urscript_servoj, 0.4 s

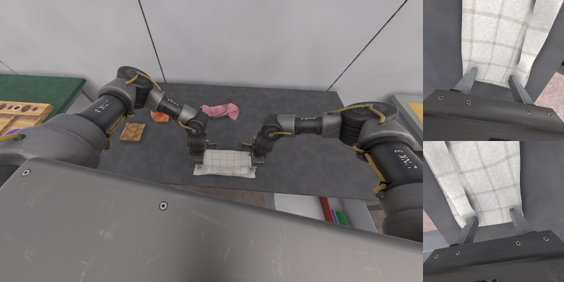R joints 74 17 -116 95 -60 -17 70, 436 -138 815, -1 0 -100, 99 14 -1, 70. L joints 75 15 -121 104 -59 -22 95, 389 131 815, -1 -1 -100, -99 -14 1, 69. Torso joints 844. Base. Head 12 60. Camera 115 14 1523, 49 10 -87, 21 -98 0
servoj([1.2974, 0.2885, -2.0328, 1.6643, -1.0532, -0.2997, 1.2157]) # right
rq_move(93) # right
servoj([1.3069, 0.2659, -2.1082, 1.8173, -1.0269, -0.3790, 1.6530]) # left
rq_move(94) # left
set_torso([0.844])
set_base([0.000, 0.000, 0.0000])
set_head([0.2098, 1.0478])

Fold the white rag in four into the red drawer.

servoj([1.2903, 0.2943, -2.0370, 1.6786, -1.0500, -0.3135, 1.2220]) # right
rq_move(70) # right
servoj([1.3097, 0.2542, -2.1287, 1.8256, -1.0131, -0.3848, 1.6706]) # left
rq_move(68) # left
set_base([0.000, 0.000, -0.0003])
